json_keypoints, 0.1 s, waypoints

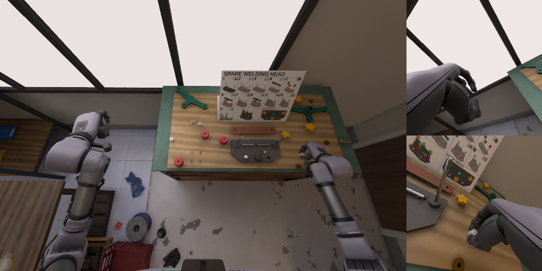R 415 -520 78, 0 -1 -100, 97 -23 0, 9, tips 15 34 124, 21 56 125, 5 60 125, -12 42 57, -27 39 52. L 470 380 311, 33 7 -94, -92 -19 -34, 4, tips 15 -32 108, 22 -60 109, 5 -44 74, -11 -40 66, -27 -38 59. Base. Head 0 69. Camera 216 0 854, 36 0 -93, 0 -100 0
{"right": {"points": [415.4, -518.8, 198.4, 401.2, -516.5, 78.4, 429.6, -523.2, 78.5], "thumb": [15.1, 33.7, 123.8], "index": [21.2, 56.2, 124.9], "middle": [5.0, 59.7, 124.8], "ring": [-11.7, 41.8, 56.5], "little": [-27.4, 38.8, 51.8]}, "left": {"points": [430.2, 371.3, 423.9, 459.0, 377.3, 306.9, 481.4, 381.9, 315.2], "thumb": [15.1, -32.5, 108.0], "index": [22.1, -59.9, 109.4], "middle": [5.0, -43.6, 73.9], "ring": [-11.3, -40.1, 65.7], "little": [-27.1, -37.6, 59.3]}, "base": [0.0, 0.0, 0.000], "head": [0.002, 1.198]}

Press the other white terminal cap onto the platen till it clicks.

{"right": {"points": [412.0, -438.7, 197.7, 402.3, -438.6, 77.7, 422.2, -440.4, 77.7], "thumb": [16.1, 43.7, 120.8], "index": [21.2, 50.1, 122.9], "middle": [5.0, 53.8, 122.1], "ring": [-11.6, 42.5, 55.7], "little": [-27.2, 38.9, 51.6]}, "left": {"points": [430.2, 371.8, 423.8, 459.2, 377.8, 306.9, 481.2, 382.3, 315.1], "thumb": [15.2, -32.5, 108.0], "index": [21.8, -60.1, 109.4], "middle": [5.0, -43.6, 74.0], "ring": [-11.4, -40.3, 65.3], "little": [-27.3, -37.6, 58.9]}, "base": [0.0, -0.1, 0.000], "head": [0.007, 1.197]}
